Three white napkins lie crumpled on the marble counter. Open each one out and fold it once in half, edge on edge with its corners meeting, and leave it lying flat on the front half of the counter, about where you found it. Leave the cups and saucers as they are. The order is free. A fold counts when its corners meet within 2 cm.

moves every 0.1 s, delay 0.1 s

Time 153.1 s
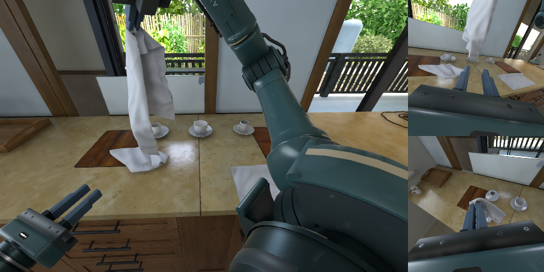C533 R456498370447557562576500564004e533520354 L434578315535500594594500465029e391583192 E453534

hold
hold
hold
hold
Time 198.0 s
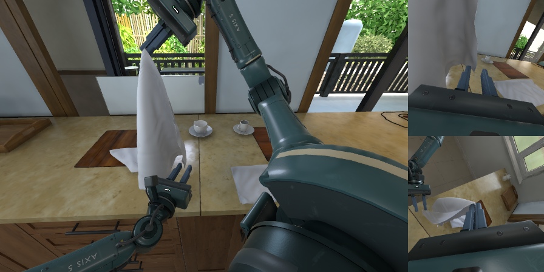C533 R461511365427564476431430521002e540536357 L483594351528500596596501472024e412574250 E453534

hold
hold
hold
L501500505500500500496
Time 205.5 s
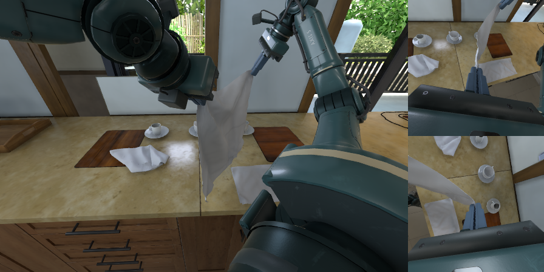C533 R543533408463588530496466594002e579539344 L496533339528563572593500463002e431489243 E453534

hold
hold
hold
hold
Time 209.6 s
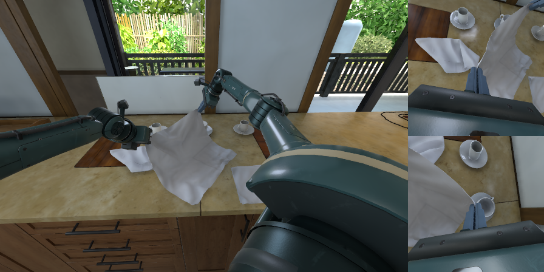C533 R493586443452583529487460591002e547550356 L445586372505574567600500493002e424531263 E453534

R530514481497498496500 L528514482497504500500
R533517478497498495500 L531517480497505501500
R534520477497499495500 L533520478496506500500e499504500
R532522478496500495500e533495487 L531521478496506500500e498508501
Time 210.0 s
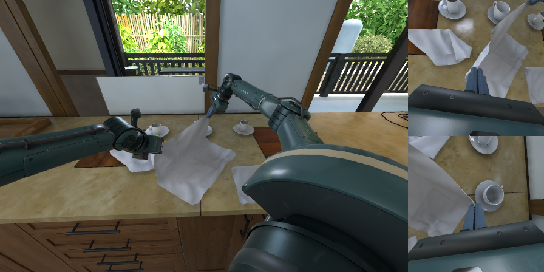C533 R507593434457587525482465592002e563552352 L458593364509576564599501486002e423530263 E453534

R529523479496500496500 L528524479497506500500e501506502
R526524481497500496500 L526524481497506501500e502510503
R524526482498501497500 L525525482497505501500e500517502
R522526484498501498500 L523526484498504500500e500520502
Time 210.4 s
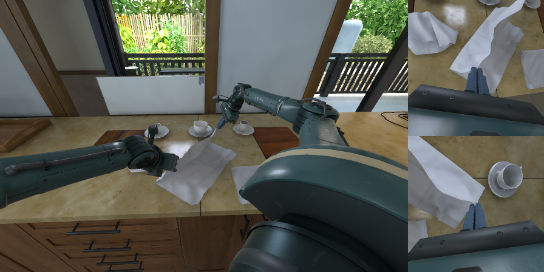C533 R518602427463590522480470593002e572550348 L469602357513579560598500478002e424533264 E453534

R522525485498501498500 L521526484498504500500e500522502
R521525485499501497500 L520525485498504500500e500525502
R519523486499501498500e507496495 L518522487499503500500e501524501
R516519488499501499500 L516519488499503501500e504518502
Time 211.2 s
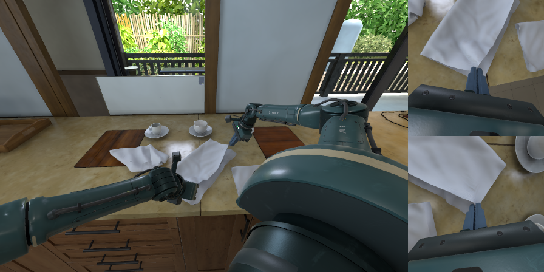C533 R533619416468593520482473595002e582546341 L484619346517582555595500469002e425549265 E453534

hold
hold
hold
R501502500 L502502499
R503506499 L504505498
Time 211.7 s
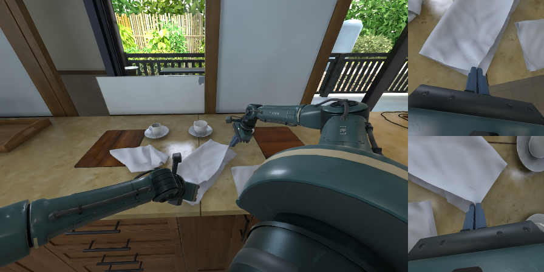C533 R534620416468593520482473595002e583546341 L484620346518582554595500469002e425549265 E453534

R505510498 L507509496e501511499
R506512497 L508511494e502519499
R507513497 L508512494e500517497
R507513497 L507512494e502518498
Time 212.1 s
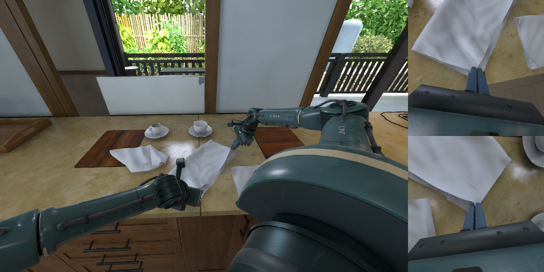C533 R536625415468593520481473595002e583546341 L488625343518582554595500469002e426556265 E453534

R505511497 L506511496e502516498
R503509497 L504508498e502513498
R502507498 L502506499
R501504499 L501504499
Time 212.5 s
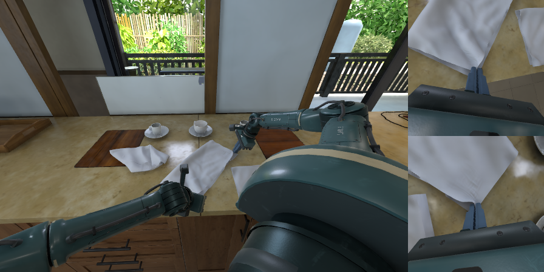C533 R538629414468593520482473595002e583546341 L490629342518582554595500469002e426561264 E453534

hold
hold
R500500500 L500500500
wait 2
R502499499 L499499498
R503498498 L498499497
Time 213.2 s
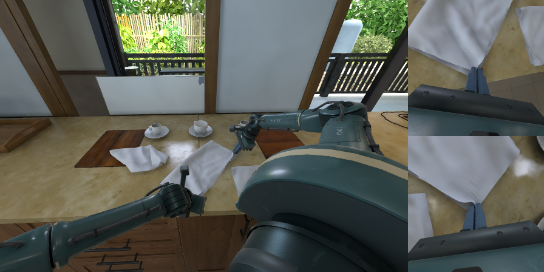C533 R538630414468593520481473595002e583546341 L490629342518582554595500469002e426562264 E453534

hold
L499500499
hold
hold
R500500500500500500510 L500500500500500500510
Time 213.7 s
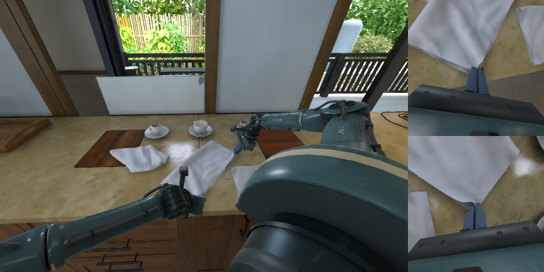C533 R539629413468593520481473595002e583546340 L489629341518582554595500469002e426561263 E453534

R500500500500500500507 L500500500500500500507
R500499500 L500499500
hold
R500499500500500500509 L500500500500500500509
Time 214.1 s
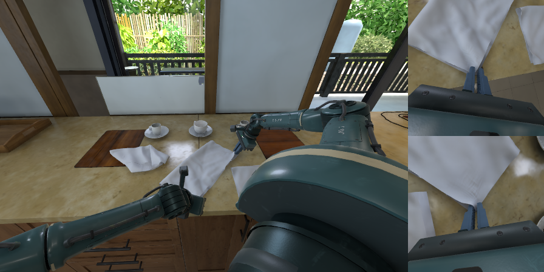C533 R539629413468593520481473595007e583546340 L489629341518582554595500469007e426561263 E453534

L500500500
R500499500 L500499500
hold
hold
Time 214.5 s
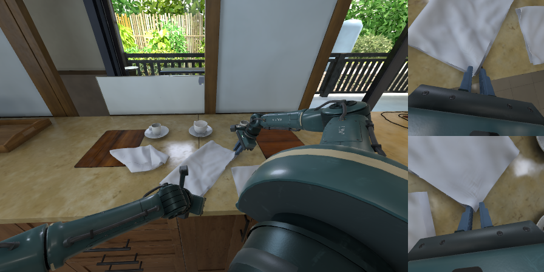C533 R539629413468593520481474595016e583546340 L489629341518582554595500469016e425561263 E453534

R502498501 L500498499
R504495501 L499495497
R505487501499502500500 L496489492
R507479501499505501500 L493482488
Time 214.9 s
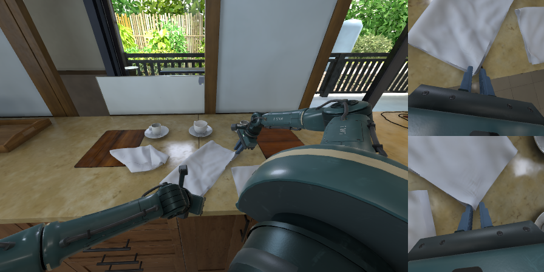C533 R540627413468593520482474595016e584545340 L489627340518582554595500469016e425561263 E453534

R508470502498508503500 L489474484
R508462502497511504500 L487469480
R507461501497512503500 L485469479
R506464501497512503500 L486472480
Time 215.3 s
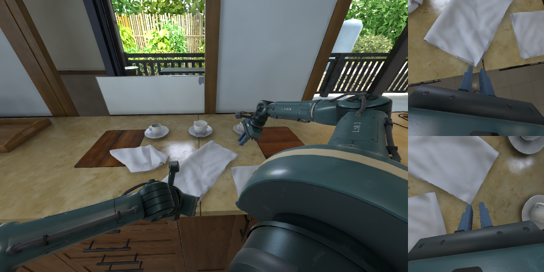C533 R544611414467592521498477597016e588539336 L483614331518582554595500469016e414552258 E453534

R504472501498510503500 L489478485
R503481501499507502500 L492486491
R501491500499503501500 L496493496
hold
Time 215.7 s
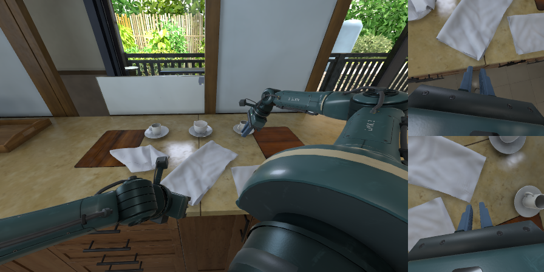C533 R545602415467591523510479597016e590537334 L479607326518582554595500469016e409547255 E453534

hold
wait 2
E506499
E526497
E554494
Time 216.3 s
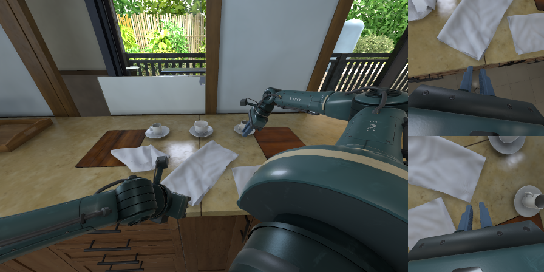C533 R547602414467591523511480597016e592537332 L481607327518582554595500468016e409547256 E454534

E576491
E579491
E559493
hold
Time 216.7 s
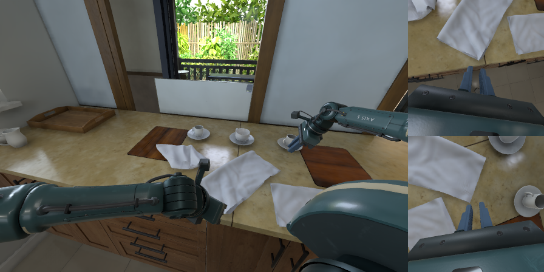C530 R603602389476591533542480588016e618537297 L512607328535582545579500439016e421547284 E472531

hold
hold
hold
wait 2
R494499501500502500503 L496497500502500499503
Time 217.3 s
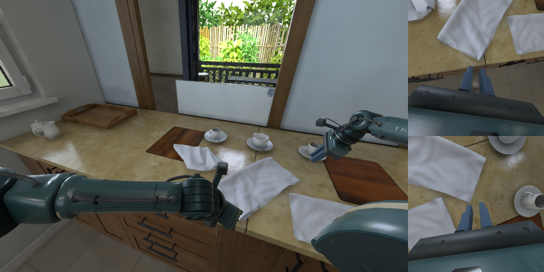C530 R610603384477591534546480586016e621537292 L516607327537582543576500435016e423548288 E475531

R487499502499504501505 L491494500503500498506
R476498503499507501500 L483491500505499496500
R466497505498510501503 L476487500507499495500
R457496506498512502500 L470483499508499493500
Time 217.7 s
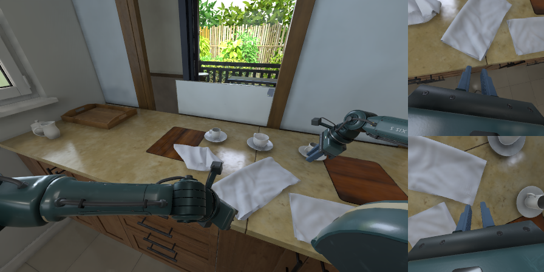C530 R604602384479591534551481584021e621537292 L512605327539579547577500436022e418547286 E475531

R451496507498513502503 L466481500509499492505
R449496507498514502500 L464481500509499492500
R449496507498515503503 L464480500509499492503
R449496507498515503500 L465479500510498492500
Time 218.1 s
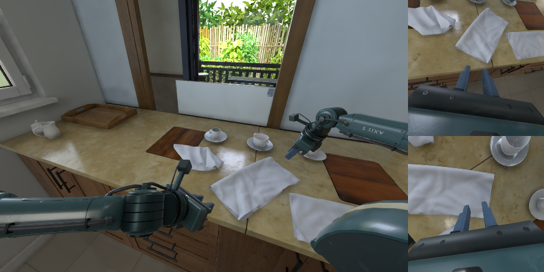C530 R584600387482592535567485573027e619542298 L498597327546567558578500437027e400548276 E475531

R450496507498515502500 L465480500510498492500
R450499508498514502500e479520531 L465481501510499492500
R450502509498513503500 L465481503511499492500
R449505510498513503500 L465481506511498491500
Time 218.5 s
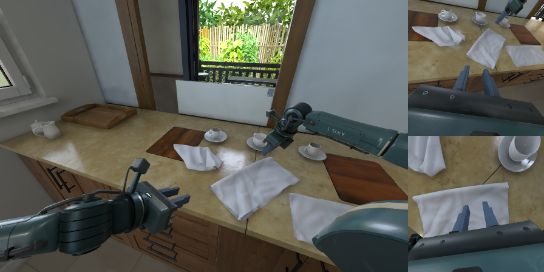C530 R561599390487593535582490557030e612551309 L482588326552552568579500439030e384551260 E475531

R451510509498512502500 L465482508511498491500
R452513510499511502500 L465483509512498491500
R451515510499511502500 L465484510513498491500
R451515510499511502500 L465484510513499491500
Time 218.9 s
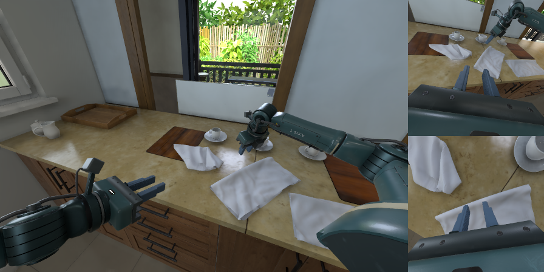C530 R536604395490593535592495539030e593561325 L465579330556529578581500441030e374558239 E475531

R452515510499511502500 L466484510512499491500
R457513509500509502500 L469485508511498492500
R465512508500507502500 L474487506510498493500
R475509506500506502500 L481491505507499495500
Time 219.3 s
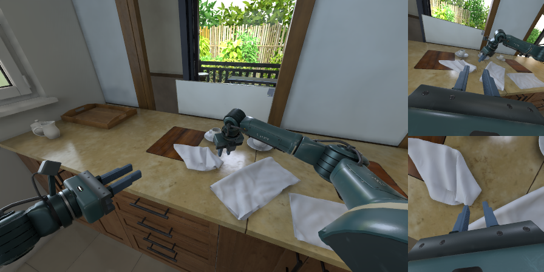C530 R517610399492593535597499525030e577567333 L450572333557507582582500443030e373567228 E475531

R484505504500504501500 L488495504504499497500
R492502501 L495497502
R498500500 L499499500501500499500
L500500500
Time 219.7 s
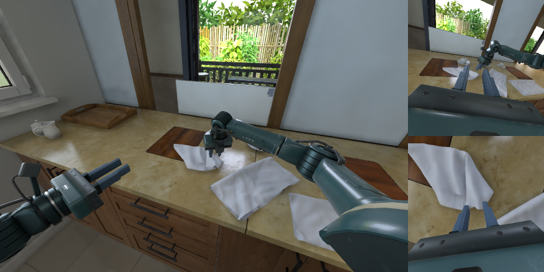C530 R510612400493593535598500520030e573568334 L446570334556501583583500444030e374570226 E475531

hold
hold
hold
R501506500
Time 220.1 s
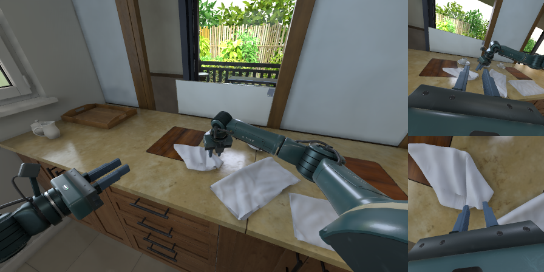C530 R510612400493593535598500521030e572568334 L446570334556500583583500444030e374570226 E475531

R501514500
R502523499
R501529499
R501528499
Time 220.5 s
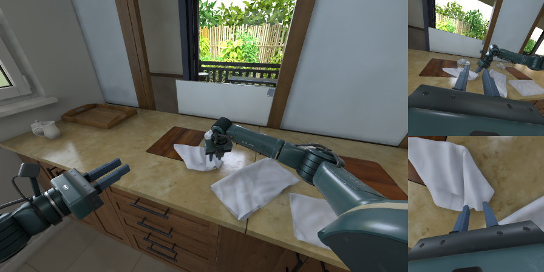C530 R511619400493593535598500521030e573570333 L446570334556500583583500444030e374570226 E475531

R501522500
R501516500
R501512499
R500508500
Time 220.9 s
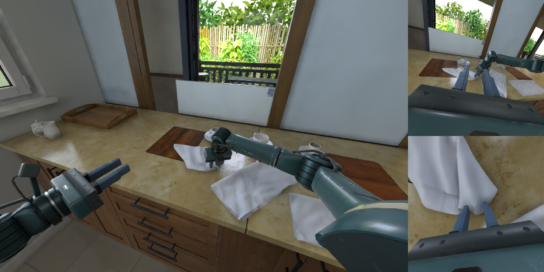C530 R511629400493593535598500521030e572574332 L446570334556500583583500444030e374570226 E475531

R500505500
hold
hold
R500500500500500500494
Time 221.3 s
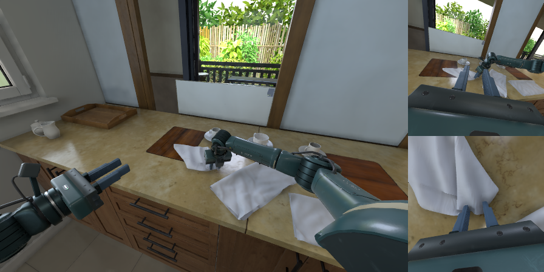C530 R511630400493593535598500521030e572574331 L446570334556500583583500444030e374570226 E475531

hold
hold
hold
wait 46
R500500500500500500492
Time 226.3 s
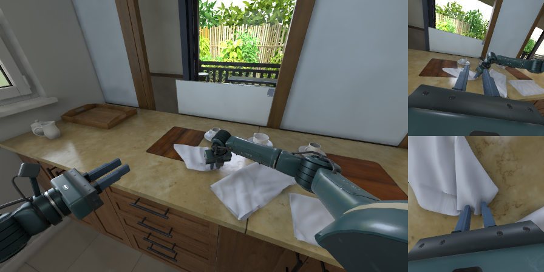C530 R511630400493593535598500521024e572574331 L446570334556500583583500444030e374570226 E475531

hold
hold
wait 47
R500500500500500500493
hold
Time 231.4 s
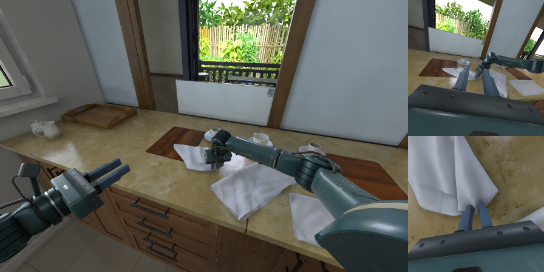C530 R511630400493593535598500521016e572574331 L446570334556500583583500444030e374570226 E475531

hold
R500500500500500500497
hold
R500500500500500500505
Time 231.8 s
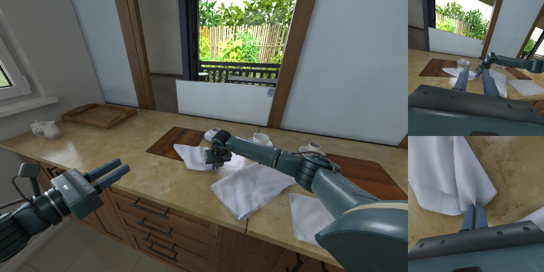C530 R511630400493593535598500521003e572574332 L446570334556500583583500444030e374570226 E475531

hold
hold
R500500500500500500495
hold
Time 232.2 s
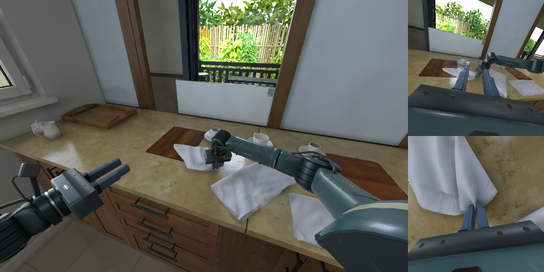C530 R511630400493593535598500521007e572574331 L446570334556500583583500444030e374570226 E475531

hold
hold
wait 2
R499496501
R498490501
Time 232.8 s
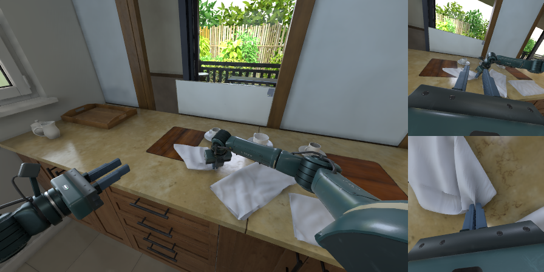C530 R511630400493593535598500521003e572574331 L446570334556500583583500444030e374570226 E475531

R497483501502499501500
R496476502503498501500
R495468503503498501500
R493461504503498501500
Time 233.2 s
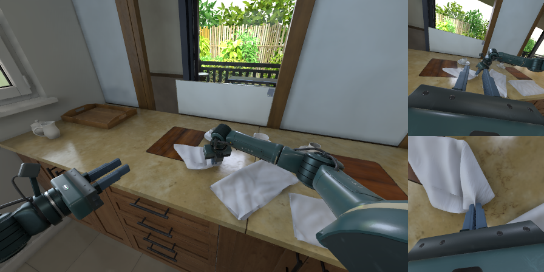C530 R509619400491592538597500523003e573571333 L446570334556500583583500444030e374570226 E475531

R492455504504497501500
R491451503504496501500
R491449503505496501500
R490450502505497501500
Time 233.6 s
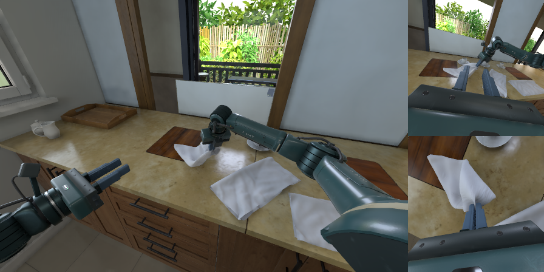C530 R506598402487589544596500528003e572564335 L446570334556500583583500444030e374570226 E475531

R490450501505497501500
R489450499505496502500
R488450497505496502500
R488450495506496502500
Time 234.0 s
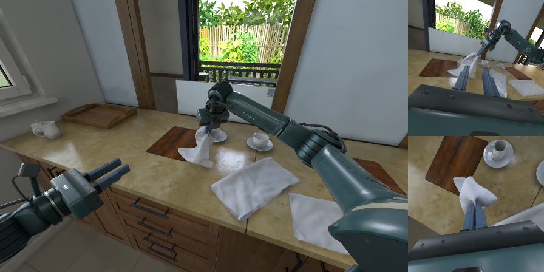C530 R501579402483586549595500532003e571558337 L446570334556500583583500444030e374570226 E475531

R487451494506495502500
R487450492506495502500
R486450492506496503500
R486451491506496503500
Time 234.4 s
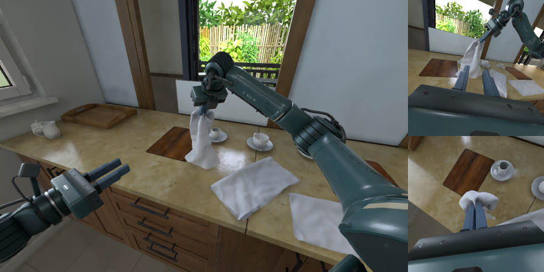C530 R495554398476579556592500539003e566548339 L446570334556500583583500444030e374570226 E475531

R486451491506495502500
R486452490506495502500
R484452488506495503500
R484453486506495503500
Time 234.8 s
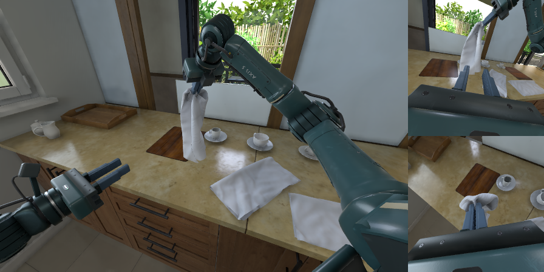C530 R489532393469573561589500546003e561539340 L446570334556500583583500444030e374570226 E475531

R482453484506494504500
R481456484506494504500
R482460484506494503500
R483464484505495503500
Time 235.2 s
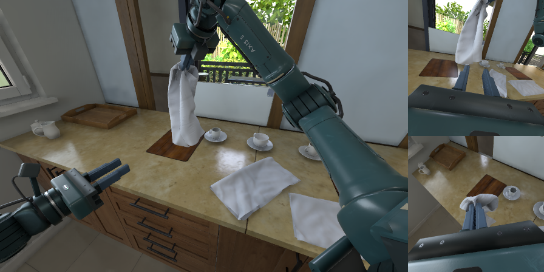C530 R482515387461567563585500553003e556532340 L446570334556500583583500444030e374570226 E475531

R486471486504496503500
R489477489503496502500
R492484492503497501500
R495489495502498501500
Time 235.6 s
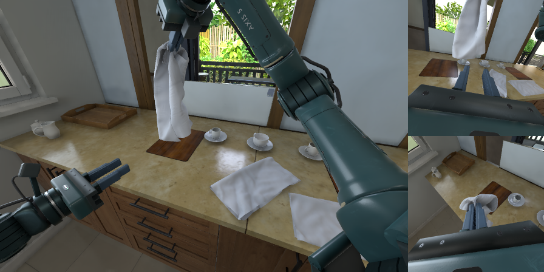C530 R476502381454561565581500558003e551524338 L446570334556500583583500444030e374570226 E475531

hold
R499499500
R500500500
hold
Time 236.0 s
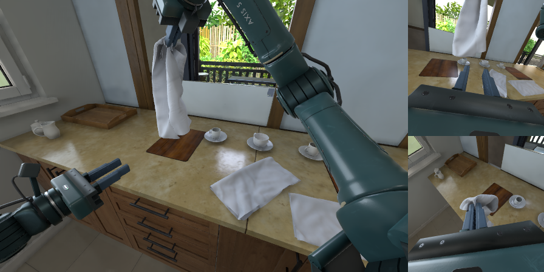C530 R475501380453560565581500559003e550524338 L446570334556500583583500444030e374570226 E475531

hold
hold
hold
hold
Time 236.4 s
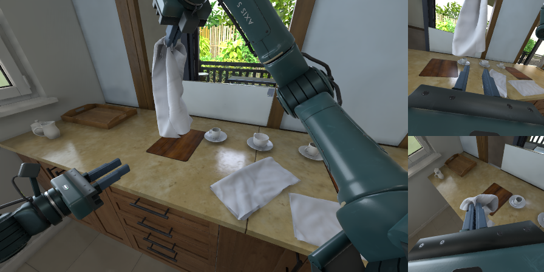C530 R475501380453560565581500559003e550524338 L446570334556500583583500444030e374570226 E475531

hold
hold
hold
hold
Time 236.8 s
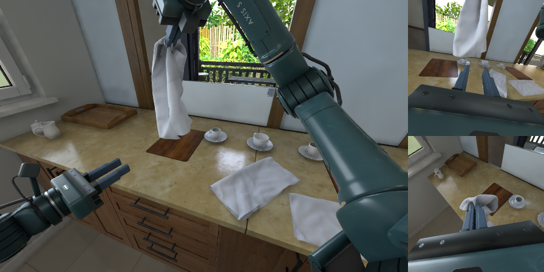C530 R475501380453560565581500559003e550524338 L446570334556500583583500444030e374570226 E475531

hold
hold
hold
hold
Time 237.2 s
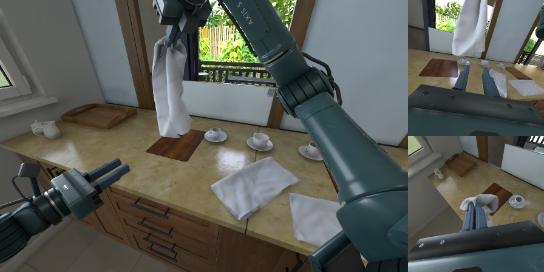C530 R475501380453560565581500559003e550524338 L446570334556500583583500444030e374570226 E475531

hold
hold
hold
hold
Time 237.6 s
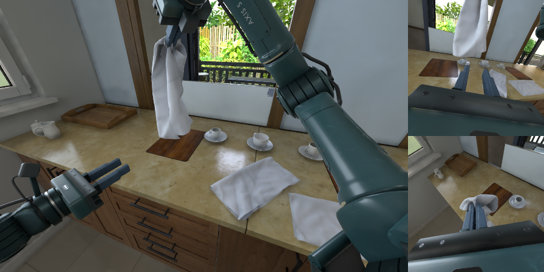C530 R475501380453560565581500559003e550524338 L446570334556500583583500444030e374570226 E475531

hold
hold
hold
hold
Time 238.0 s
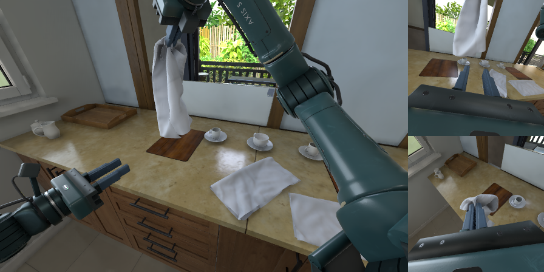C530 R475501380453560565581500559003e550524338 L446570334556500583583500444030e374570226 E475531

hold
hold
hold
hold
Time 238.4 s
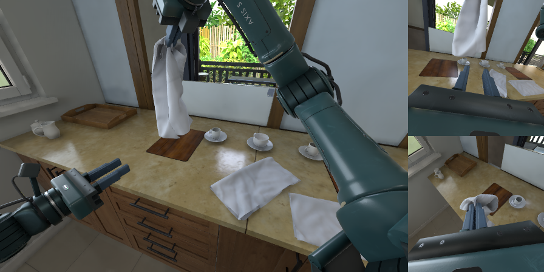C530 R475501380453560565581500559003e550524338 L446570334556500583583500444030e374570226 E475531

hold
hold
hold
hold
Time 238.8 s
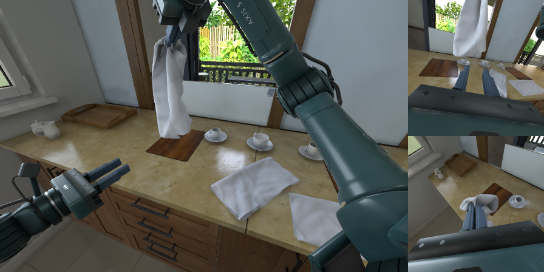C530 R475501380453560565581500559003e550524338 L446570334556500583583500444030e374570226 E475531

hold
hold
hold
hold
